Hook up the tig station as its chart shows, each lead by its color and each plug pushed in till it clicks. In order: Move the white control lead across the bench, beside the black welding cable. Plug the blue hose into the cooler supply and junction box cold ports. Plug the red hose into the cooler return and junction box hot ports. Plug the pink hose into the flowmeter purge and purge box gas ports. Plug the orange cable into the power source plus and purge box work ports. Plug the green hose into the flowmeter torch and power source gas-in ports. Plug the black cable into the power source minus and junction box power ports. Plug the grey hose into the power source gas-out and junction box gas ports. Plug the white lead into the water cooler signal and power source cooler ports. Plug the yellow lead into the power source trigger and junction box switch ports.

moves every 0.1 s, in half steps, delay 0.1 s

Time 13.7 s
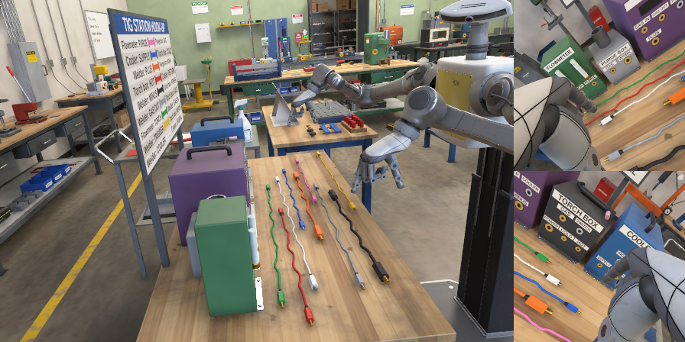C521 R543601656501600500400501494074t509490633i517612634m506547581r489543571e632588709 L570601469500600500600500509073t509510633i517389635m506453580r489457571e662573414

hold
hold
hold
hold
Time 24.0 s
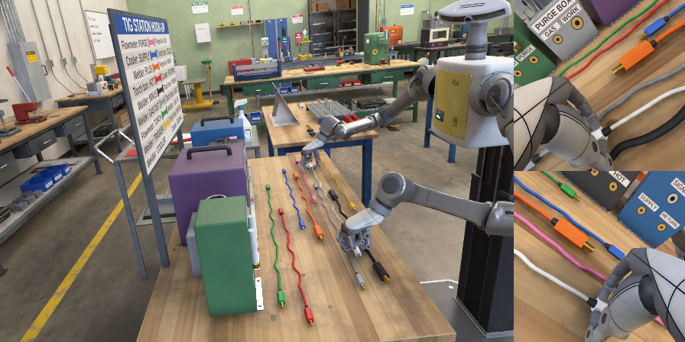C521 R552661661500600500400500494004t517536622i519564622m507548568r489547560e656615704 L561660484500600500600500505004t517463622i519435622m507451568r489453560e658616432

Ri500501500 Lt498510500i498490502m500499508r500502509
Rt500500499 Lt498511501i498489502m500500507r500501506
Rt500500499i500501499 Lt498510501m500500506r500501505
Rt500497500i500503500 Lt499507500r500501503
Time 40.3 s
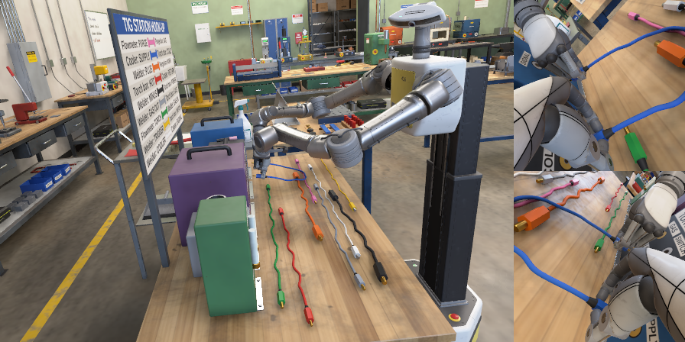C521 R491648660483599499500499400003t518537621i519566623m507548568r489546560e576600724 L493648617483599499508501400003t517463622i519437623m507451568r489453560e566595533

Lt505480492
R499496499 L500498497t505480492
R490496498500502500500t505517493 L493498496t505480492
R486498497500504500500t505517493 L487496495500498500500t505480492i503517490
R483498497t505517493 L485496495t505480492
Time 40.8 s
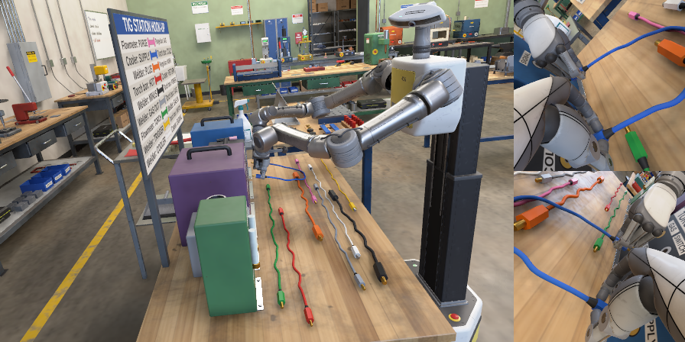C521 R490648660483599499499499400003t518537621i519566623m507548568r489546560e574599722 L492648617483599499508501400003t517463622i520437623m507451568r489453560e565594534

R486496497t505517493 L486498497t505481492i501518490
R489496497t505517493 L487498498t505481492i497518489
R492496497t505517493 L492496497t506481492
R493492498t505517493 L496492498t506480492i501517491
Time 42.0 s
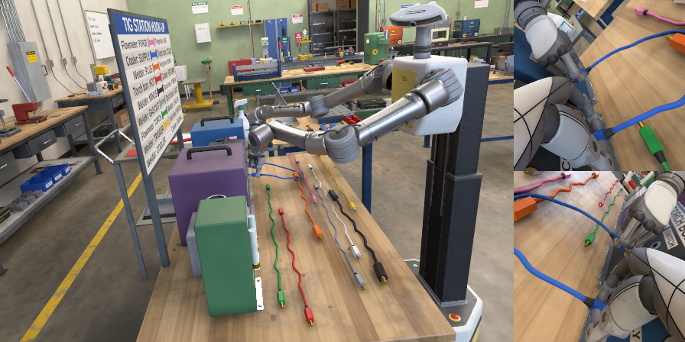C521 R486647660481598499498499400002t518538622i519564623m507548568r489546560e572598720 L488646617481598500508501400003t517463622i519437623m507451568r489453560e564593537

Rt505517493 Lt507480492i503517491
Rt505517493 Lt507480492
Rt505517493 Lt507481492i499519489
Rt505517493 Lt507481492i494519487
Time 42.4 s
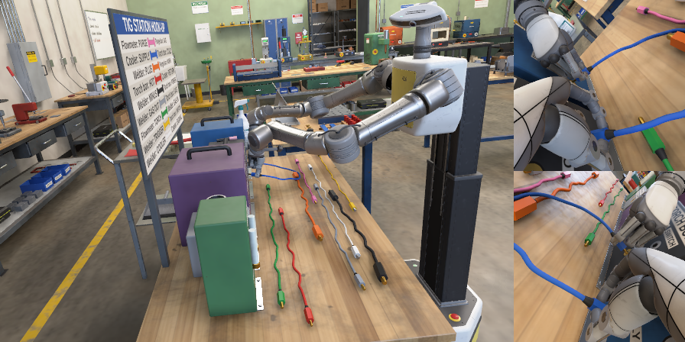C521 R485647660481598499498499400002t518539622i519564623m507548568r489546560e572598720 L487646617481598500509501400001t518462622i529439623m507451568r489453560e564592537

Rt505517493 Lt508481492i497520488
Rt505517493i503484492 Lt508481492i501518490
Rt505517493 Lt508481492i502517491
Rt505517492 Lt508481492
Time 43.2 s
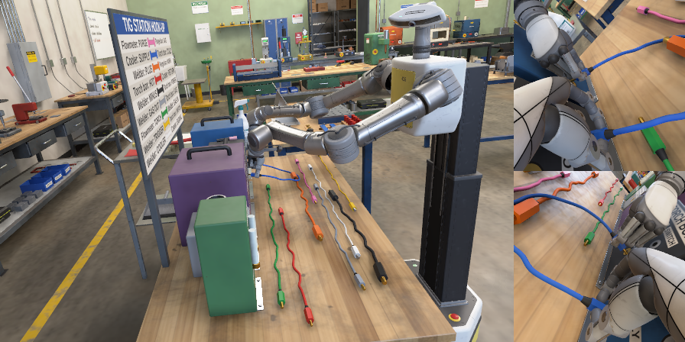C521 R485647660480598499498499400001t518539622i519564623m507548568r489546560e572598720 L488646617481598500508501400002t517463622i521437623m507451568r489453560e564592537

Rt505517492 Lt509481493i502517491
Rt505517492 Lt509481493
Rt505517492 Lt509481492i500519489
Rt505517492 Lt510481492
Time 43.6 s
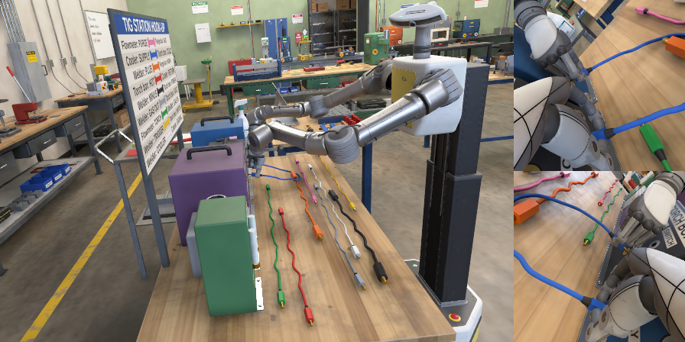C521 R485647660480598499498499400001t518539622i519564623m507548568r489546560e572598720 L487646617481598500509501400002t517463622i523438623m507451568r489453560e564592537

R504496499t505517492 L503498497t510481493i501518490
R511496498t505517492 L510498496t510481492i501518490
R518498499t505517492 L516498496t510481492i503516491
R521498499t505517492 L520498498t510481492
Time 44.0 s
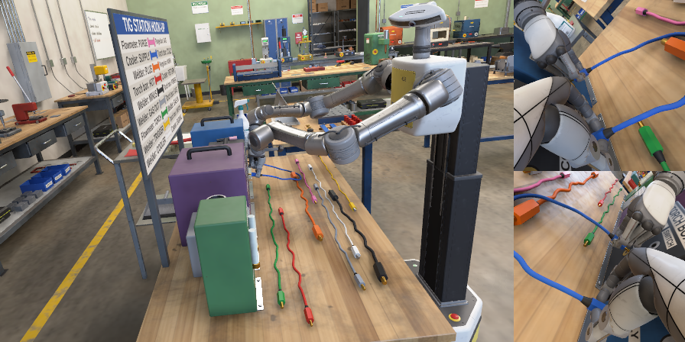C521 R486646660480598499498499400001t518539622i519564623m507548568r489546560e573599722 L488646617481598499509501400002t517463622i519437623m507451568r489453560e565593535

R516496499t505517492 L516496499t510481493i502518490
Rt505517492 Lt510481493i499519489
L504498499t510481493
Lt510481492i503516491
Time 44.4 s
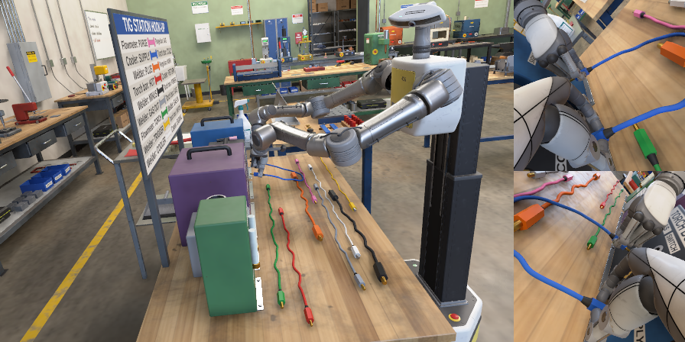C521 R488646660480598499498499400001t518539622i519564623m507548568r489546560e574599723 L490645617481598499509501400002t517463622i520437623m507451568r489453560e565594534

R503498497 Lt510481492i502517491
Lt510481492i502518490
Lt510481493i500519489
Lt510481493
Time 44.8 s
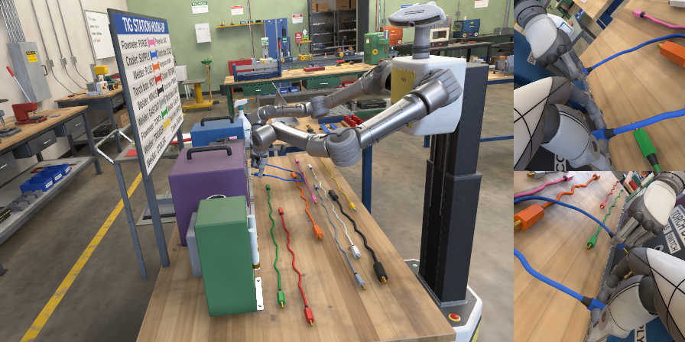C521 R488646660480598499498499400001t518539622i519564623m507548568r489546560e575599723 L490646617481598500509501400002t518463622i524438623m507451568r489453560e565594534

Lt510481493i502517491
Lt510481492i503516491
Lt510481492i500519489
Lt510482492i494520487
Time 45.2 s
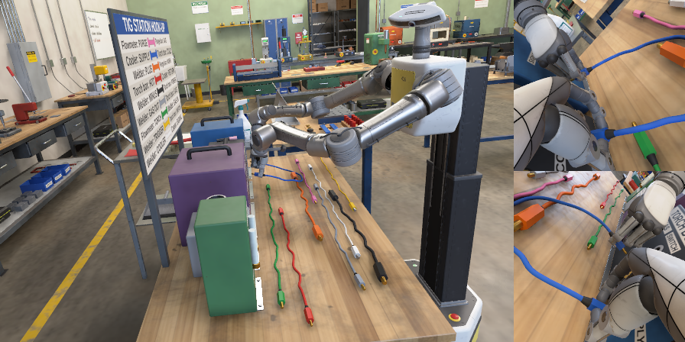C521 R488646660480598499498499400001t518539622i519564623m507548568r489546560e575599723 L490646617481598500509501400001t518462622i530439623m507451568r489453560e565594534

Lt510482493
Lt510481492i500518489
Lt510481492i502517491
Lt510481493i502517491
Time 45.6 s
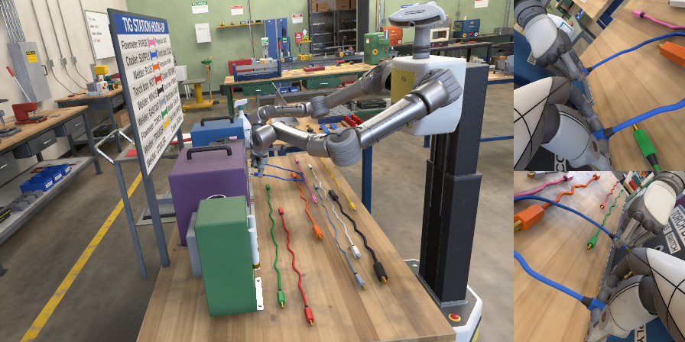C521 R488646660480598499498499400001t518539622i519564623m507548568r489546560e575599723 L491646617481598500509501400002t517463622i521437623m507451568r489453560e565594534

Lt510481492i499519488
Lt510482493i497520487
Lt510482492i499520488
Lt510481492i502517490
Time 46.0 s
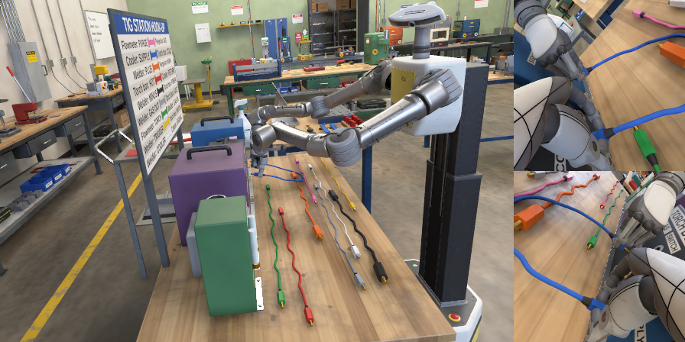C521 R488646660480598499498499400001t518539622i519564623m507548568r489546560e575599723 L490646617481598500509501400002t517463622i520437623m507451568r489453560e565594534

Lt510481492i503516491
Lt510481493
Lt510481493
Rt504518492 Lt510480492i503518490
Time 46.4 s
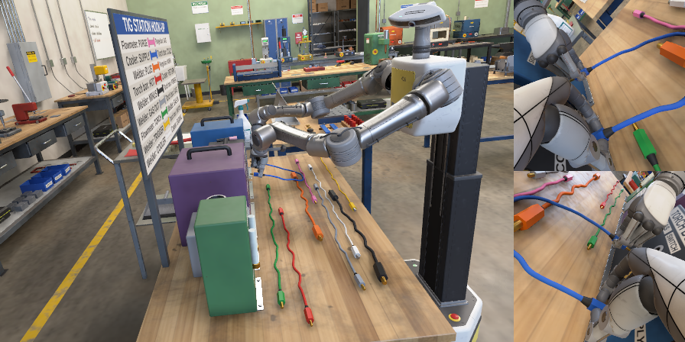C521 R488646660480598499498499400001t518539622i519564623m507548568r489546560e575599723 L490646617481598499509501400002t517463622i519437623m507451568r489453560e565594534

R500500500t506527486i506475485r500500501 L501500499500494503500t511471486i506526483
R496502498500498503500t506530483i506473482 L499504499503488506500t511468484i506529479
R493506496500496503500t507532482i507471481 L496506498504484507500t511468483i506530478e506512495
R492506497500496503500 L494508497504480507500t511468483i508529479
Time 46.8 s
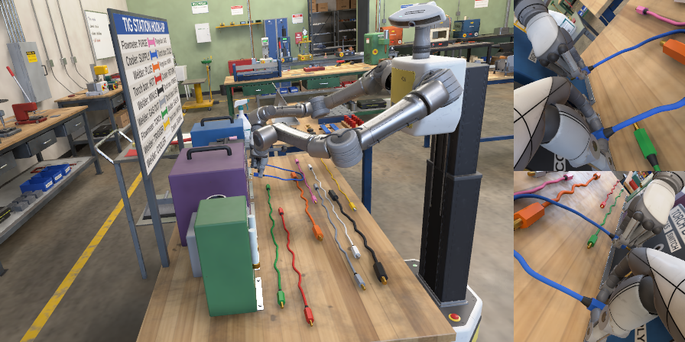C521 R487647660479598499499499400001t518539622i519564623m507548568r489546561e574599722 L490646617479598499515502401001t518462622i519437623m507451568r489453560e566595532

R490504498r500500499 L492508497504482507500t511468484
R490500498501498501500 L490504498503490506500t511468484
R493496498 L494496500t510469484
R497488497 L496492498t510468484
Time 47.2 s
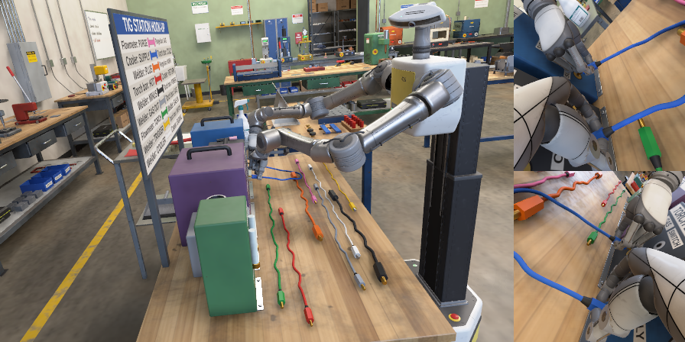C521 R485648660479598499501499400001t518539622i519564623m507548568r489546560e572599720 L488648617475597499524505403001t518462622i519437623m507451568r489453560e568598532

R499484499 L494488497t510468484
R497482500500500503500 L494488497t510468484
R494484497500500506500 L492488497500500503500t510468484
R492486497 L490490498500500506500t510468484
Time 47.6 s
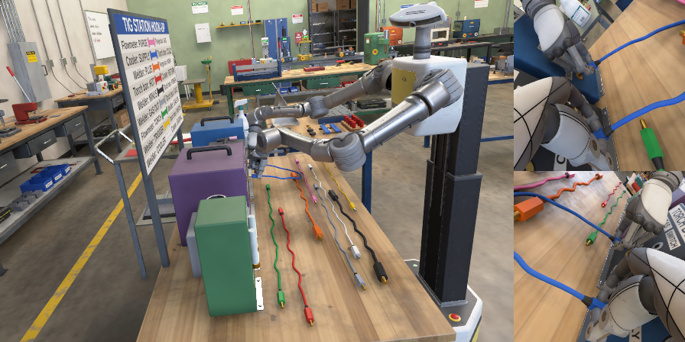C521 R485647660478598499501499400001t518539622i519565623m507548568r489546560e572598720 L488647617475597499525505403001t518462622i519437623m507451568r489453560e567598532

R492488497500502506500 Lt510468484
L490494495t510468484i507529480
Lt510468484
L490494495t510468484
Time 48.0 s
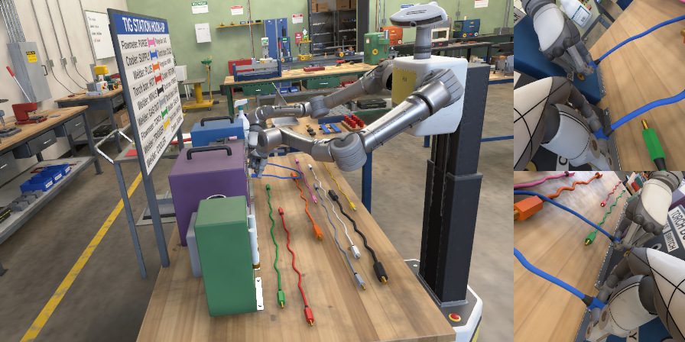C521 R485646660477597499501499400001t518539622i519564623m507548568r489546560e572599720 L488646617473596499525505403002t518462622i519437623m507451568r489453560e568598532

Lt504468483
Lt504468483
R493490498 Lt504468483
R499490499 L496494496t504468483
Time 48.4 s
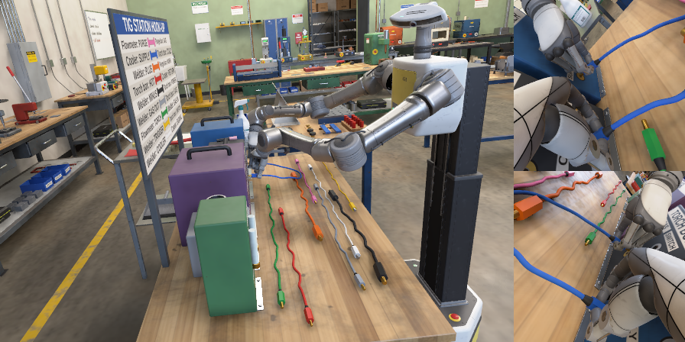C521 R485646660476597499501499400000t518540622i519564623m507548568r489546560e572599720 L488647617473596499525506403002t518462622i519437622m507451568r489453560e568598532

R507492499 L504494496t504468483
R513492499 L511494498t504468483
R518492499 L517494498t504468484
L516496499t504468484
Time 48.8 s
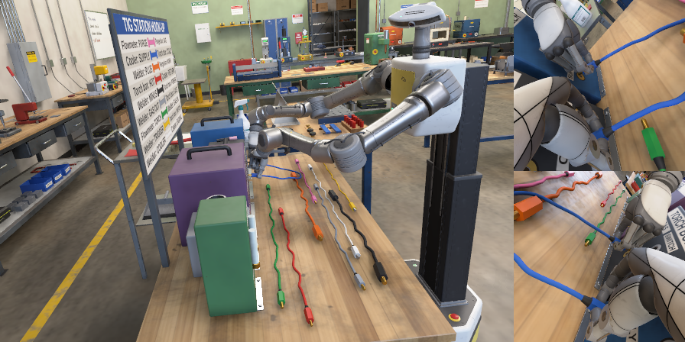C521 R485646660476597499501499400000t518540622i519564623m507548568r489546560e574599723 L488646617473596499525506403001t518462622i519437623m507451568r489453560e568598530

R510496499 Lt504468483
Lt504468483i507530479
Lt504468483
Lt504468483
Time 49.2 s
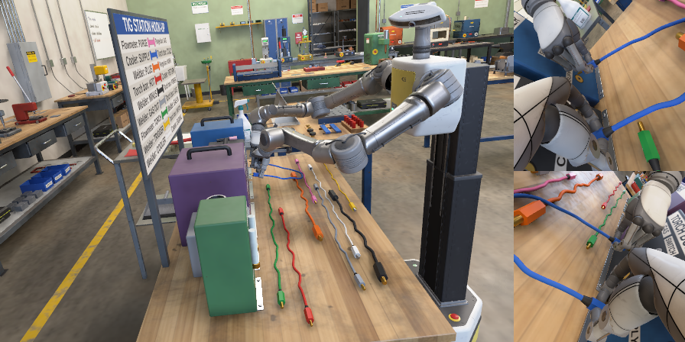C521 R487646660475597499500499400000t518540622i519564623m507548568r489546560e575599723 L490646617473596499524506403001t518462622i519437623m507451568r489453560e569599530

Lt504468483
Lt504468483
Lt504468483
Lt504468483
Lt504468483
Lt504468483
R501498499 Lt504468483
R499502499 L501500499499506496500t504468483
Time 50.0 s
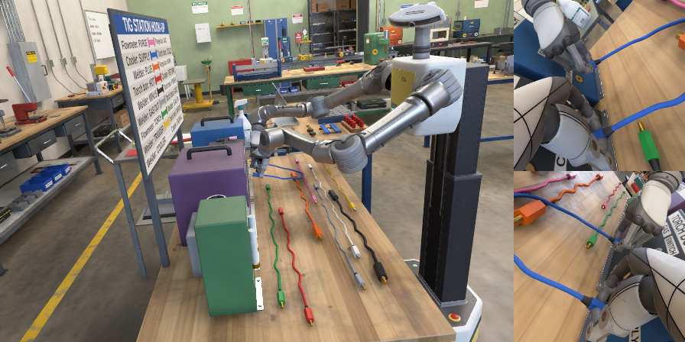C521 R487646660476597499501499400001t518540622i519564623m507548568r489546560e575599723 L490646617473596499524506403001t518462622i519437623m507451568r489453560e569599530

R497506497499500499500 L500502497499512493500t504468484
R496510498500500497500 L497502497497514491500t504468484
R494510500500500497500 L494502497496514490500t504468484
R493504498 L494500497497512491500t504468483
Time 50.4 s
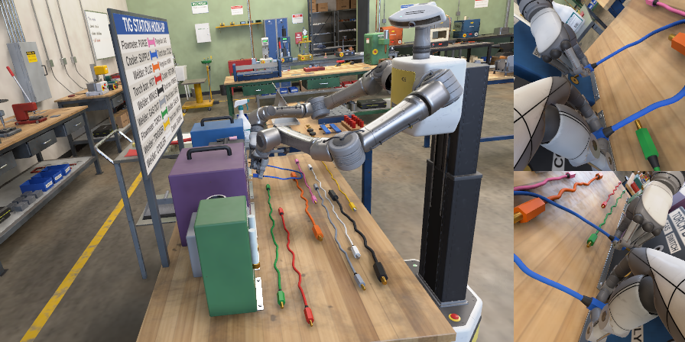C521 R486648660477597499501499400001t518540622i519565623m507548568r489546560e574600721 L489647617478597499516503401001t518462622i519437623m507451568r489453560e566595533

R493498498 L494496497t504468483
R496492498 L496492498t504468484
R499488499 L497490497t504468484
R499486499 L494488497t504468484
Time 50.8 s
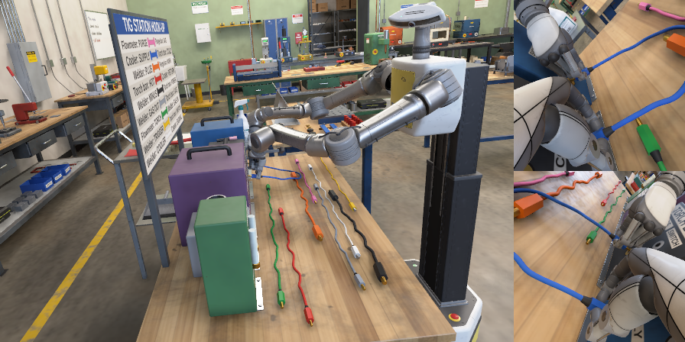C521 R484648660478597498501499400001t518540622i519565623m507548568r489546560e573599720 L488647617481598499512502401001t518462622i519437623m507451568r489453560e565593535

R496484498t506531482i507470480 L494490497500500503500t504468484
R494486500501502504500t505531482i507470479 L492490497500500506500t504468483
R493488498500502506500t506531482 L492492497500500506500t504468483
Rt506531482 Lt504468483
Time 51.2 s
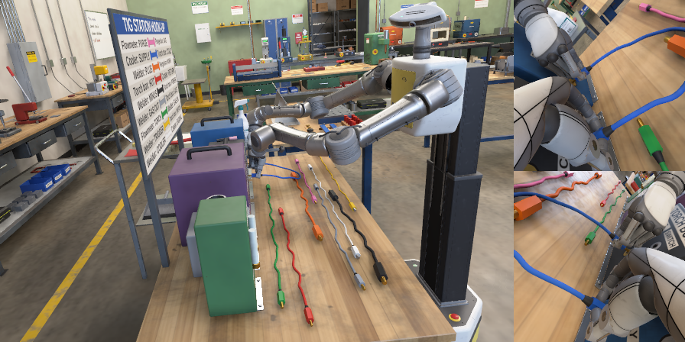C521 R484647660477597499500499400001t518540622i519565624m507548568r489546560e572599720 L488646617479598499512502401002t518462622i519437623m507451568r489453560e565593535

R496490498498500504500t505531482 Lt504468483
Rt505531482 Lt504468483
Rt505532482 Lt504468483
Rt505532482 Lt504468483
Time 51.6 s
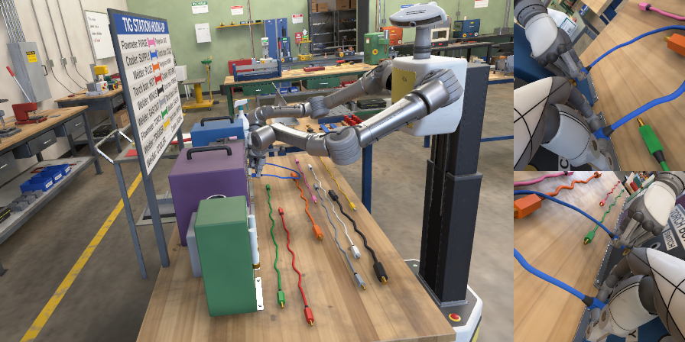C521 R484647660476597499500499400001t518539622i519565624m507548568r489546560e573599720 L488646617479598499512502401002t518462622i519437623m507451568r489453560e565593535

Rt506532482 L493494496t504468483
Rt506531481 L500494497t504468483
Rt506531481 L509494497t504468483
Rt505531481 L514496498t504468484
Rt505531482 L517498498t504468484
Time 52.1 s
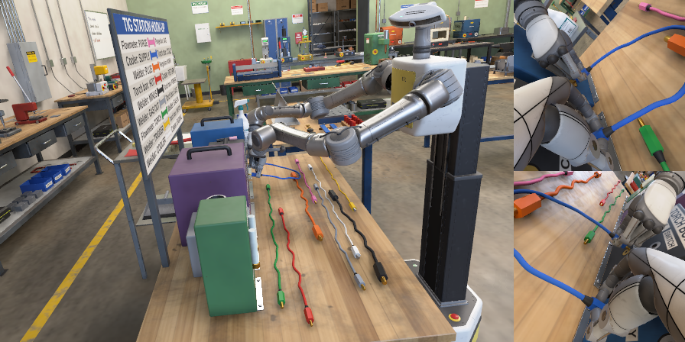C521 R484647660476597499500499400001t518539622i519565624m507548568r489546560e573599720 L488646617478598499512502401001t518462622i519437623m507451568r489453560e565593534

Rt505531482 Lt504468484
R497490497t505531482 Lt504468484
Rt506531482 Lt504468484
Rt506532481 L503498500t504468484
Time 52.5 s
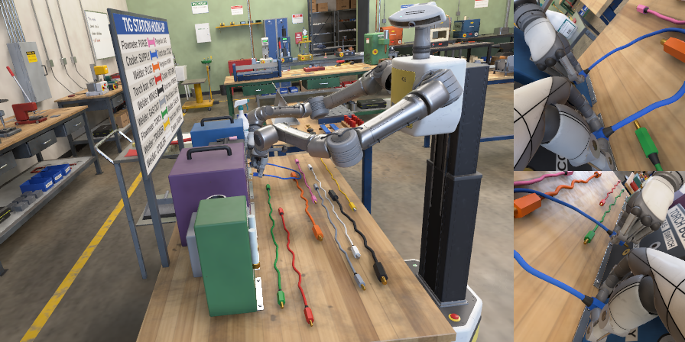C521 R484647660476597499500499400001t518539622i519565624m507548568r489546560e573599720 L490646617478598499512502401001t518462622i519437623m507451568r489453560e566594532

Rt506532481 Lt504468484
Rt506531482 L503498497t504468484
Rt506531482 L500502497t504468484
Rt506531482 L497508497500500497500t504468484
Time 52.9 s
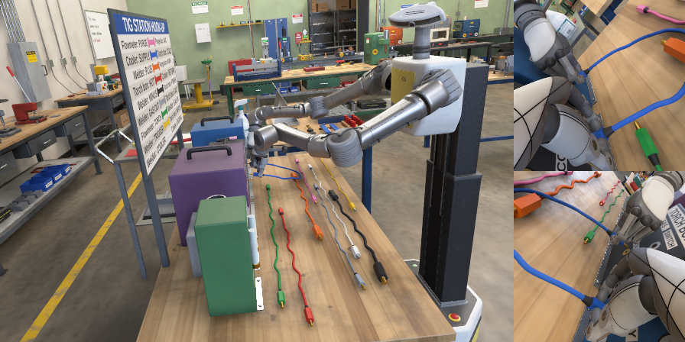C521 R484647660476597499500499400001t518540622i519565624m507548568r489546560e573599720 L490646617478598499512502401001t518462622i519437623m507451568r489453560e566594532

Rt506532481 L496510498500500494500t504468484
Rt506532481 L493506498t504468484
Rt506531482 L493500498t504468484
L493494496t504468484
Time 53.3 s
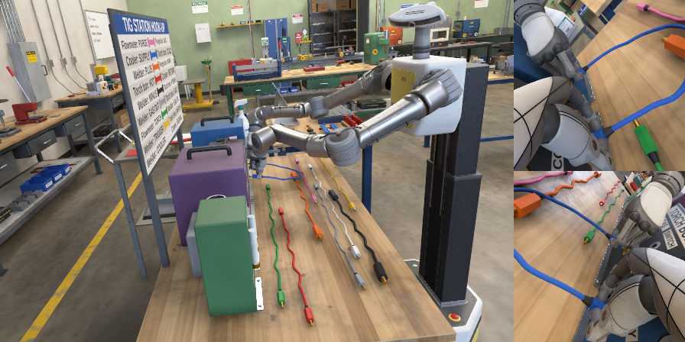C521 R484647660476597499500499400001t518540622i519565624m507548568r489546560e573599720 L488648617481598499512501401001t518462622i519437623m507451568r489453560e565594535

L496490496t504468484
L497488497500500503500t504468484
L497488497500500506500t504468484
L497490497t504468483
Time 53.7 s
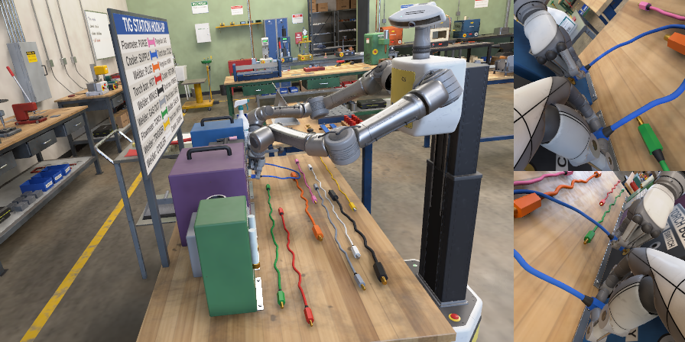C521 R484647660476597499500499400001t518539622i519565624m507548568r489546560e573599720 L487647617481598499512501401001t518462622i519437623m507451568r489453560e565593536

Lt504468483
Lt504468483
Lt504468483
Lt504468483
R497490497500502506500 L497494497500500506500t504468483
R497488497498504513500e505500509 L497494497501498513500t504468483
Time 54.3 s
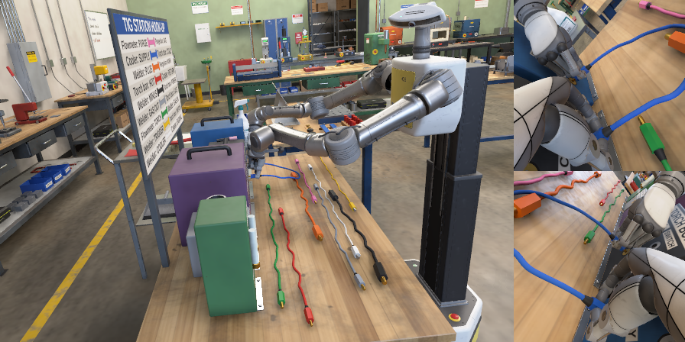C521 R484647660475597499500499400001t518539622i519565624m507548568r489546560e573599721 L487647617478598499511501401002t518462622i519437623m507451568r489453560e565593535

R496488496497504520500 L497494497501498518500t504468483
R493486496496506525500 L496494498499498523500t504468483e507508488
R490486495496506523500 L492492500499500523500t504468483
R489488497498504516500 L490492498t504468483
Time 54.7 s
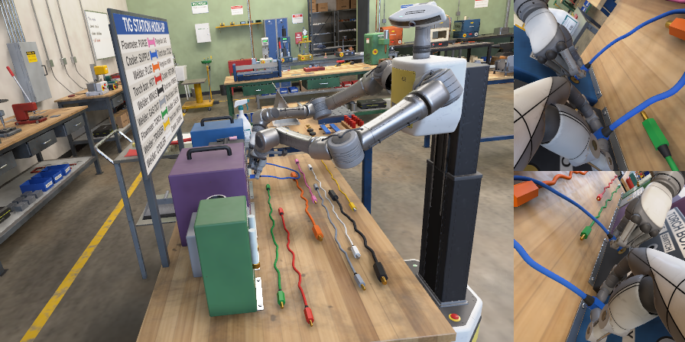C521 R483646659463593498497497400001t518539623i519565624m507548568r489546560e577601724 L486647617467594498512502401002t518462622i519437623m507451568r489453560e566595533

R483488497498502510500 L486492497501500507500t504467483
R479490498 L480492497t504468483
R476492498t504532481 L477494496t504467482
R476492498t504532481i506469478 L477494496t504467482
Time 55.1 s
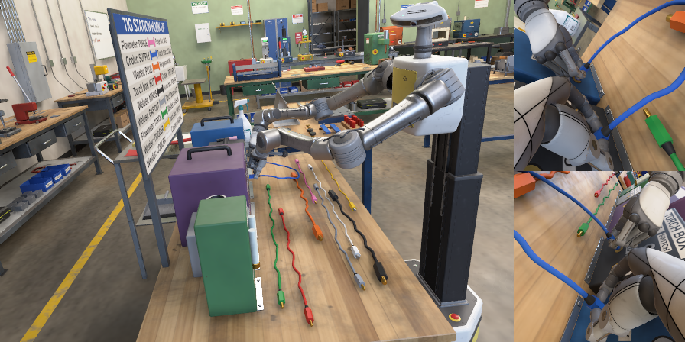C521 R482646659460592498496496400001t518539623i519565624m507548568r489546560e578602724 L485647617464593498512503401002t518462622i519437623m507451568r489453560e567596533

R476492498t504532482 L477494496t504467483
Rt504532482 Lt504467483
Rt504532482 Lt504467483
Rt504532482 Lt504467482
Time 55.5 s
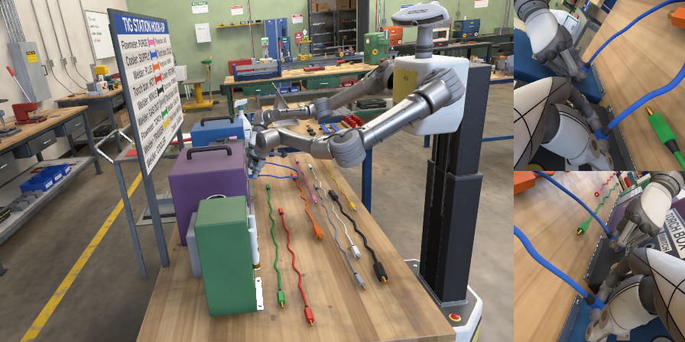C521 R481646659458591498497496400001t518539623i519565624m507548568r489546559e577602723 L484647617463593498512503401002t518462622i519437623m507451568r489453560e566596534

Rt504532481 Lt504467482
R482492498t502519492i503481490 Lt502481492i503518491
Rt500502499i500498499 L486496497t500498500i500502500
R484494498t500499500i500501500 L489496497t500501500i499500500
R490494498 L494496497i499499500
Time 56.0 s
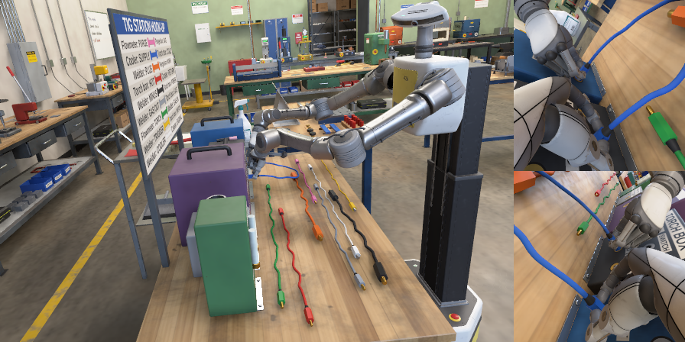C521 R481646659457590498497496400003t517537623i519565623m507548568r488546559e577603723 L484647617462592499511503401004t517465623i519436623m507451568r489453559e566596533

R497494500500502497500i500501500r500500501 L500496497i500499499
R504490499500500497500t500499500i500502500 L507492499t500500499
R513482499t499496500i500505500 L516482499t499503500i499496500
R524472499t498490499i499508500m500499505r501499504 L525470501t499507499i499492500m500501505r500502505
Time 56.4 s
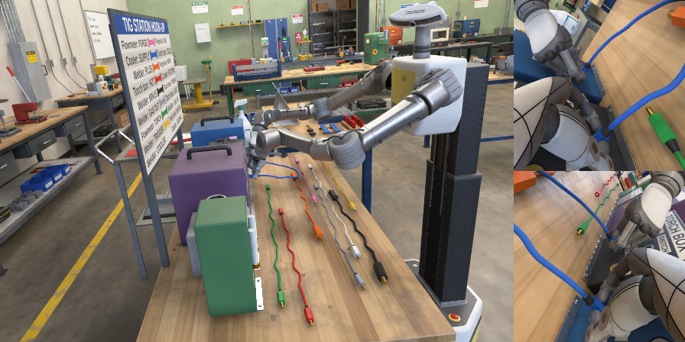C521 R481645659457590498498496400007t517535623i519568624m507548568r488546559e578602726 L484645617462592498512503401007t517466622i519434623m507451568r489453560e567596531

R537458501500502497500t499496500i499502500m500499506r501499504 L537456501t499503500i499496500m500501506r500502506
R545442501499504499500t499497500i499502500m500500506r500499506 L545442501501496499500t499503500i499496500m500500506r500502507
R549430503497510497500t500499500m500500506r500499506 L550428500503490497500m500500506r500501505
R554422502497514494500m500500505r500499506 L552420503503486497500i500498501m500501506r500501504
